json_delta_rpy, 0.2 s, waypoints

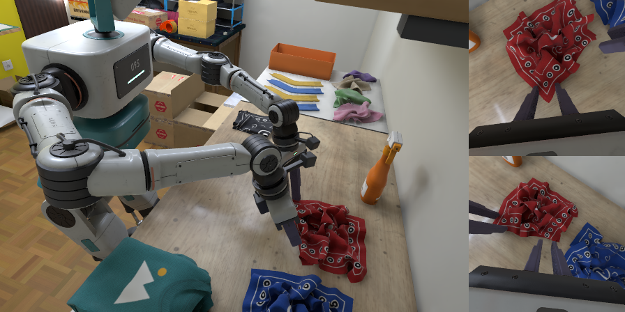R 639 -265 921, 41 15 -90, 34 -94 0, 22. L 636 -102 879, 27 -15 -95, -49 -87 0, 42. Base. Camera 546 -755 1466, -11 81 -58, 98 19 9

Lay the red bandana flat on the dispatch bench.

{"right": {"position": {"x": 0.0, "y": -0.1, "z": -0.1}}, "left": {"position": {"x": 0.0, "y": 0.0, "z": -2.0}}}
